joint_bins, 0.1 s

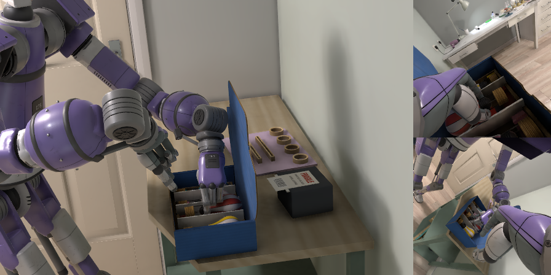R joints 71 54 -34 76 -74 95 74, 508 -301 271, 38 17 -91, -41 91 0, 18, tips 15 24 125, 15 70 126, 6 43 74, -10 40 66. L joints 55 11 -45 74 59 -67 -33, 490 -48 60, -9 -6 -99, -35 93 -3, 11, tips 15 -28 124, 15 -64 125, 7 -45 62, -10 -43 56. Torso joints 499. Base. Camera 928 -1326 815, -29 88 -39, 96 28 -9

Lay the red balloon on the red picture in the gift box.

128 128 128 128 128 128 128 46 128 128 128 128 128 128 128 128 128 128 128 128 128 128 128 128 128 128 128 0 128 132 129 127 124 129 128 128 128 128 128 128 128 128 128 128
